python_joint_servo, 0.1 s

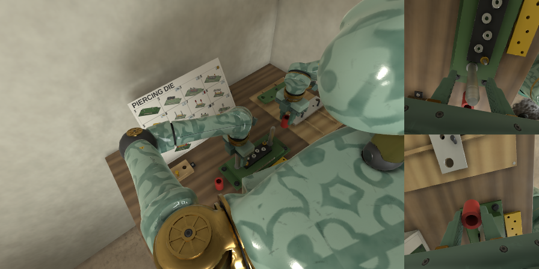R joints 92 46 -111 107 -122 81 -65, 433 -219 106, 0 0 -100, -97 -26 0, 30. L joints 79 18 -101 108 100 -96 47, 356 30 90, 0 0 -100, -97 -26 0, 52. Torso joints 389. Base. Camera -12 215 779, 60 -12 -79, -33 -94 -12
right.servo_j([1.611, 0.794, -1.938, 1.863, -2.123, 1.419, -1.140])
right.gripper.move(0.030)
left.servo_j([1.383, 0.322, -1.757, 1.891, 1.745, -1.679, 0.819])
left.gripper.move(0.052)
torso.move(0.389)
base.move(0.000, 0.000, 0.000)

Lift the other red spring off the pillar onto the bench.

right.servo_j([1.523, 0.779, -1.951, 1.785, -2.155, 1.334, -1.139])
right.gripper.move(0.020)
left.servo_j([1.381, 0.325, -1.757, 1.894, 1.741, -1.678, 0.819])
